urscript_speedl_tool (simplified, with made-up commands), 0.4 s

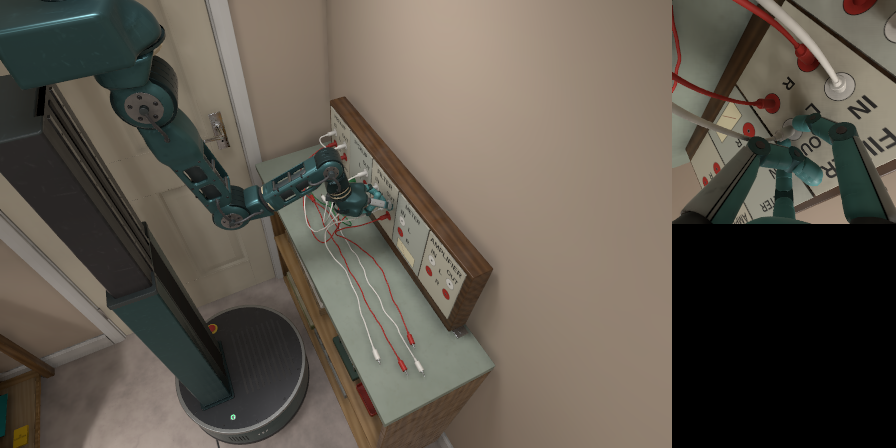R 114 835 753, 77 58 26, 47 -79 39, 30, tips 0 30 105, 18 10 152, -18 10 153. Base. Camera 1864, -2 77 64, 100 2 0

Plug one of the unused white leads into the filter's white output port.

speedl(in_tool([0.001, -0.010, -0.014, 0.03, -0.01, 0.01]), a=5)
rq_move(204)
set_thumb([0.000, 0.000, 0.003])
set_index([0.000, 0.000, 0.000])
set_middle([0.000, 0.000, 0.000])
set_base([0.000, 0.000, 0.000])
